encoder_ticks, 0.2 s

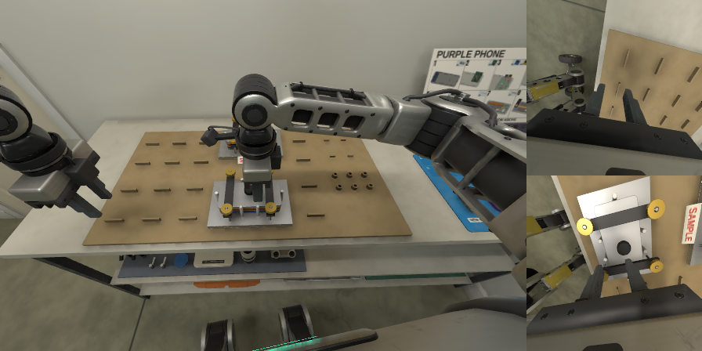R joints 74 24 -79 108 77 -98 -1, 380 -45 115, 0 0 -100, 99 -12 0, 39. L joints 92 67 -96 118 89 -86 -47, 383 278 133, 1 0 -100, 99 -14 1, 33. Torso joints 365. Base. Head -10 50. Camera 116 -13 474, 63 -11 -77, -17 -99 0
2893,2321,1144,3281,2927,931,2039,39,3100,2809,952,3389,3055,1071,1513,33,365,0,0,2048,1938,2616

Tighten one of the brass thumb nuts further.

2899,2357,1130,3341,2941,941,1770,39,3100,2809,952,3389,3055,1071,1513,33,365,0,0,2048,1938,2616
